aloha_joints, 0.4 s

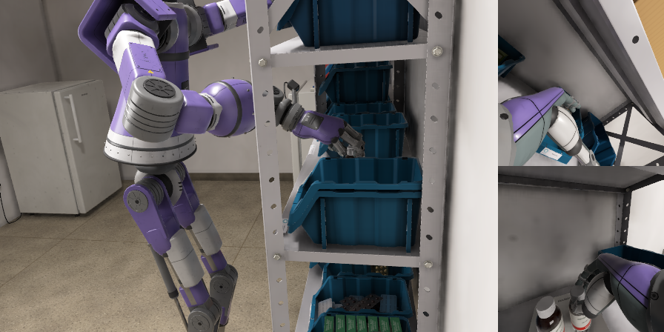R joints 55 56 -73 121 -2 -69 130, 497 -174 106, 53 39 -75, 74 -65 18, 23, tips 16 27 124, 23 66 125, 6 63 125, -10 43 56. L joints 111 42 -64 136 50 -62 155, 365 -66 542, 16 -98 -13, -98 -17 5, 96, tips 15 12 123, 21 -106 124, 4 -106 125, -13 -107 122. Torso joints 529. Camera 536 -1170 408, -26 91 -31, 97 24 -9
[1.944, 0.726, -1.110, 2.373, 0.870, -1.084, 2.701, 1.00, 0.015, 0.012, 0.123, 0.021, -0.106, 0.124, 0.004, -0.106, 0.125, -0.013, -0.107, 0.122, 0.956, 0.976, -1.269, 2.120, -0.032, -1.199, 2.275, 0.23, 0.016, 0.027, 0.124, 0.023, 0.066, 0.125, 0.006, 0.063, 0.125, -0.010, 0.043, 0.056, 0.529]

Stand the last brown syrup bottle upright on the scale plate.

[1.945, 0.726, -1.109, 2.373, 0.871, -1.084, 2.701, 1.00, 0.015, 0.012, 0.123, 0.021, -0.106, 0.124, 0.004, -0.106, 0.125, -0.013, -0.107, 0.122, 0.956, 0.976, -1.270, 2.119, -0.032, -1.198, 2.275, 0.27, 0.016, 0.024, 0.124, 0.024, 0.068, 0.125, 0.006, 0.065, 0.125, -0.010, 0.042, 0.056, 0.529]
